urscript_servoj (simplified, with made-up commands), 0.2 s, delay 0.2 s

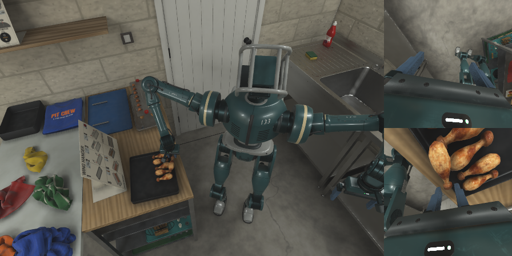R joints 6 110 -55 134 -105 53 24, 162 -421 885, -22 -7 -97, 24 -97 1, 31. L joints -1 111 16 110 115 -95 24, 352 411 1171, 0 0 -100, 0 -100 0, 110. Torso joints 450. Base. Camera 868 6 1998, -63 -25 -73, -31 95 -6
right: servoj([0.0988, 1.9242, -0.9621, 2.3423, -1.8320, 0.9336, 0.4222])
right: rq_move(183)
left: servoj([-0.0255, 1.9429, 0.2774, 1.9130, 2.0061, -1.6658, 0.4212])
left: rq_move(0)
set_torso([0.450])
set_base([0.000, 0.000, 0.0000])

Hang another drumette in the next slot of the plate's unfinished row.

right: servoj([0.0781, 1.8715, -0.9792, 2.3139, -1.8960, 0.9196, 0.4499])
